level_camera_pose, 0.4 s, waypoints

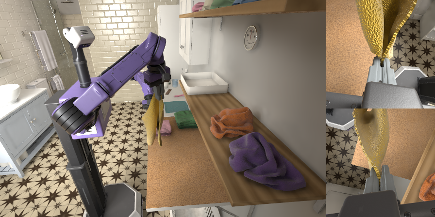R -24 284 645, 5 98 21, 83 -16 54, 7. L -92 548 892, 8 70 -71, -100 7 -5, 4. Base. Camera 1647, -2 47 88, 100 3 0
R494571411505598521583484554007 L477637473508570429400507495004 B500500500

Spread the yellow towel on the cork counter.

R493581405509598519590484541004 L479631481511583445401510494004
